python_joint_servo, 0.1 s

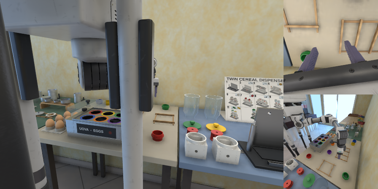R joints -37 98 95 88 82 86 113, 800 -66 129, -1 0 -100, -28 96 0, 68. Torso joints 649. Base. Camera -171 -245 370, 94 23 -23, 24 -97 1
arm.servo_j([-0.650, 1.709, 1.653, 1.540, 1.424, 1.499, 1.979])
arm.gripper.move(0.068)
torso.move(0.649)
base.move(0.000, 0.000, 0.000)

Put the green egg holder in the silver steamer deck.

arm.servo_j([-0.506, 1.679, 1.675, 1.356, 1.442, 1.493, 2.018])
